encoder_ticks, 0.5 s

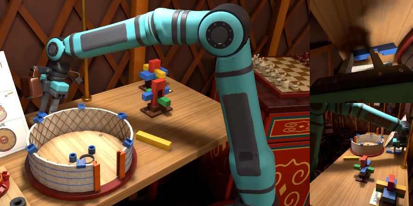R joints -9 15 97 22 63 -80, 792 190 29, 6 35 -93, -98 18 0, 47. Camera -9 820 611, 44 -76 -48, -84 -53 7
1947,2216,3151,2302,2761,1137,47

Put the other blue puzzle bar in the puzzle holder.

1948,2198,3120,2290,2798,1187,37
